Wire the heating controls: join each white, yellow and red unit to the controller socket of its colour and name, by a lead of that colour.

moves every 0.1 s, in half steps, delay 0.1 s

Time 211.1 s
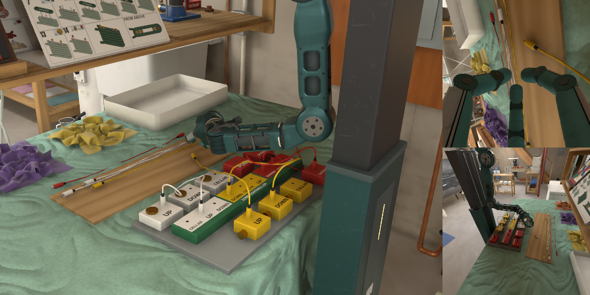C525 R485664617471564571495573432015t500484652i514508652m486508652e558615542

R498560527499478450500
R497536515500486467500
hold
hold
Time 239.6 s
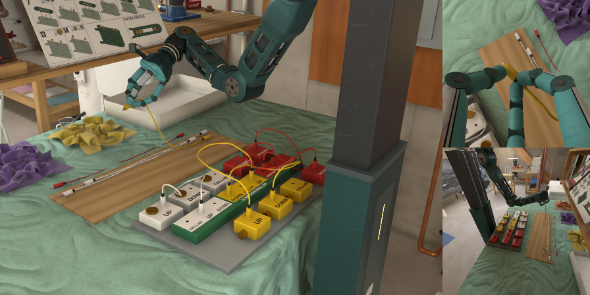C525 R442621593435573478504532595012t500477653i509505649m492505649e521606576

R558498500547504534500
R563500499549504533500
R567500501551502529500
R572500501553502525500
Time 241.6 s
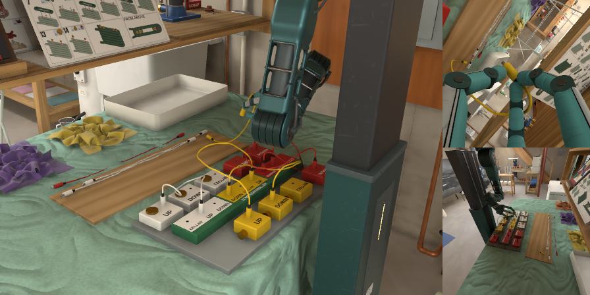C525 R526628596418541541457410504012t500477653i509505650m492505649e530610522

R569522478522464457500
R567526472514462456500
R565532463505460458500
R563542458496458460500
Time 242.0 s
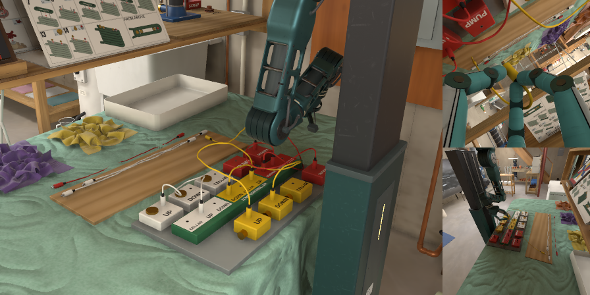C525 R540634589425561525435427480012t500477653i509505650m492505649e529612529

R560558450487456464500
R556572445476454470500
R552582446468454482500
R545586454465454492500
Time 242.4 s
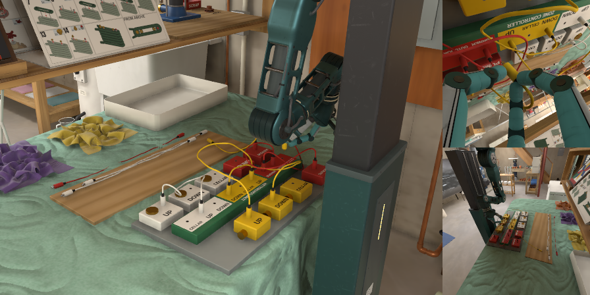C525 R553650576436576487431436467012t500477653i509505650m492505649e533613532

R532580470468458502500
R522568485475462510500
R510542500486476508500
R502518509
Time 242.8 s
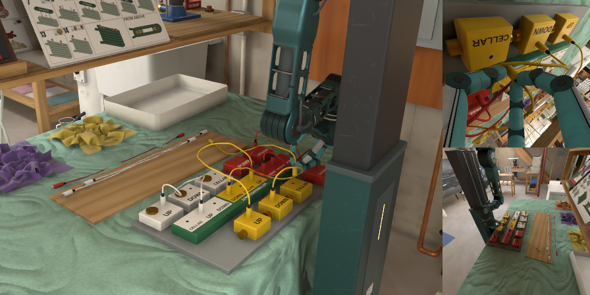C525 R557662573438568462442427464012t500477653i509505650m492505649e540615538

R497504512
R497502512
R497500510
hold
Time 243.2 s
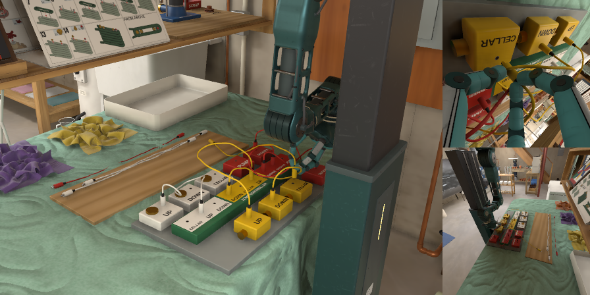C525 R557663575438569462442428463012t500477653i509505650m492505649e541615539

hold
hold
hold
R503508498
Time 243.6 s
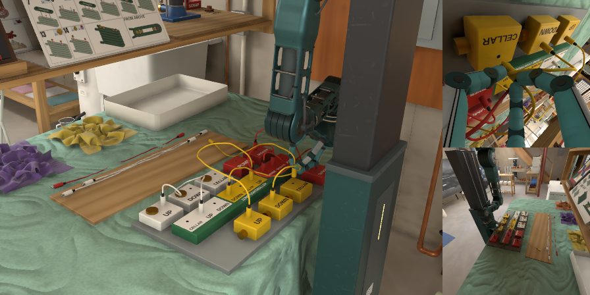C525 R557662575438569462442428463012t500477653i509505650m492505649e541615539

R505516496
R500516497
R494514499
R493512501
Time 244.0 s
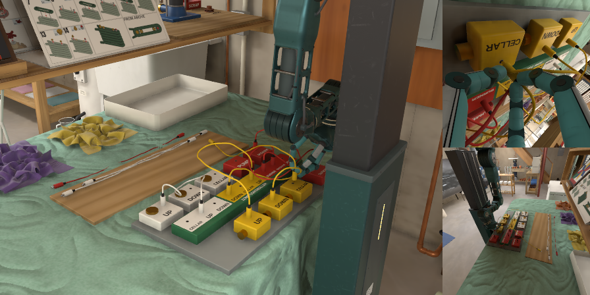C525 R557666575438569462442428463012t500477653i509505650m492505649e541615539

R496512498
R499514498
R499518498
R499520498
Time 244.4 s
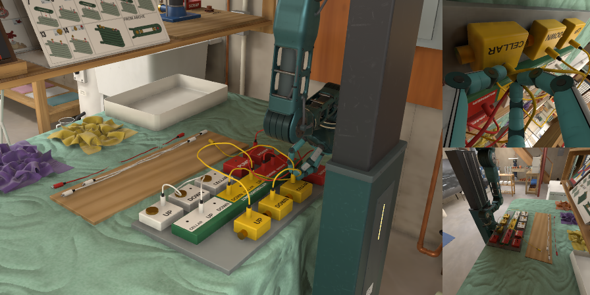C525 R556668575438569462442427463013t500477653i509505650m491505650e541615538

R499520498
R497516500
hold
R496514498500500497500
hold
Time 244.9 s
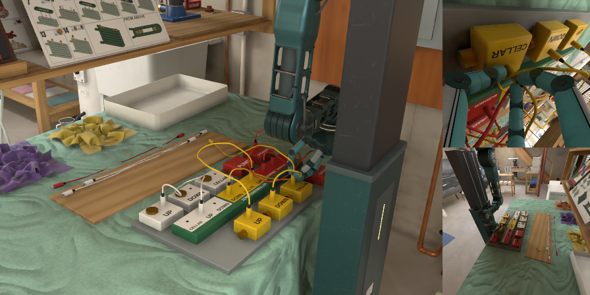C525 R556669575438568462442427463013t500477653i509505649m491505649e541615539

R497512500
R499504498
R500496500
R500496500
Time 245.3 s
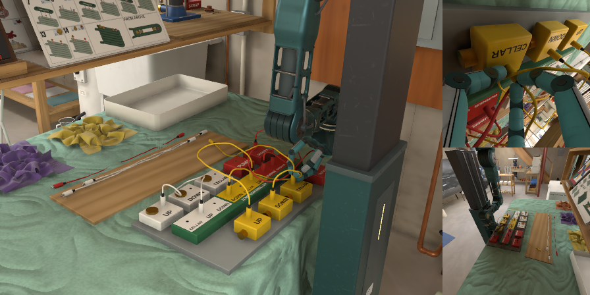C525 R556669575438569462442428463013t500477653i509505649m491505649e541615538

hold
hold
R500502500t500503500i505503503m495503503
R500504500t500504499i501500501m499500501
Rt500505500i507504503m492504503
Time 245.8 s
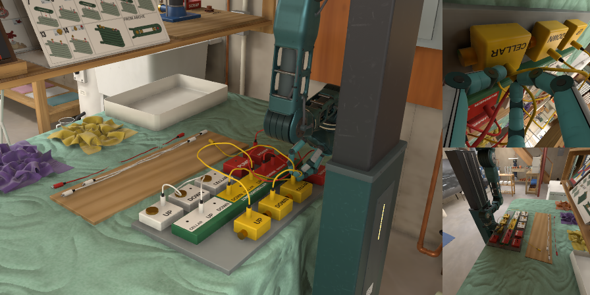C525 R557668575439569462441428463013t500478653i510506650m490506650e541615539

R501500502t500503500i507504502m492504502
R516480510502500499500i508504502m492505502
R534458524506502498500i503502501m497502501
R551438536513504494500m501500500
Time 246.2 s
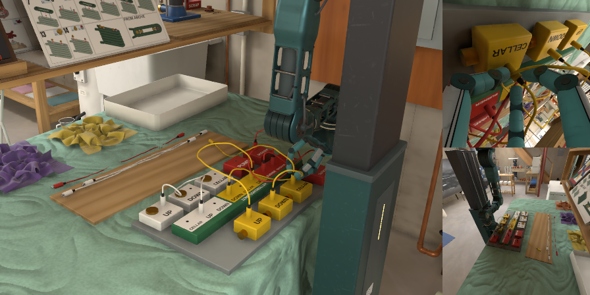C525 R559666576439570463441428463022t500482652i517510653m483510653e543615541

R559426542523504490500i498499500
R562420543530504484500
R559420540537506479500
R556420532539506475500
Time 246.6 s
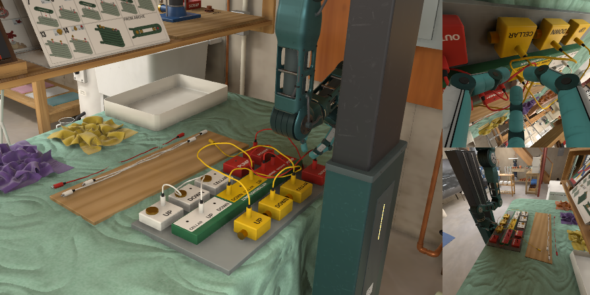C525 R573649586447583482432445451020t500482652i516509653m484509653e547616546

R550422527540506473500
R543424522539506472500
R536428517536504471500
R522454508522502483500
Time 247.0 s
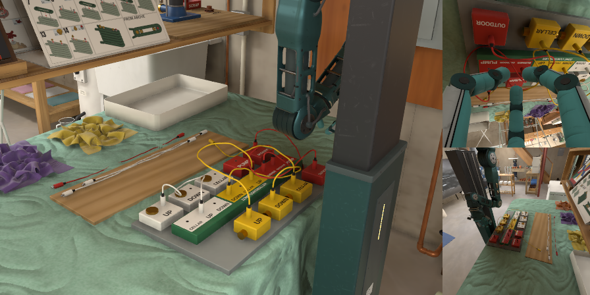C525 R582635591463593505422472444020t500482652i516509653m484509653e547616547

hold
R501500502
R500502503500500500500
hold
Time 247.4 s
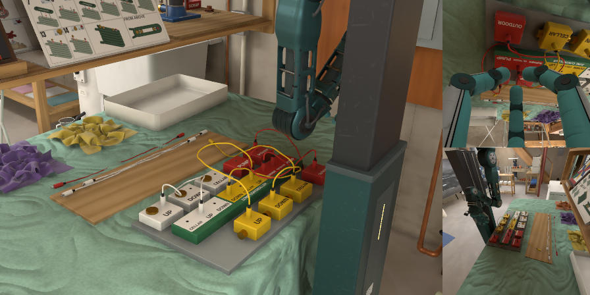C525 R584631592467594511421479442020t500482652i516509653m484509653e547616547

hold
R469492525512512516500t500502500i498499500m502499500
R437484550524522530500t500504499i495497498m505497498
R414482568530522538500t500502500i499499500m501499500
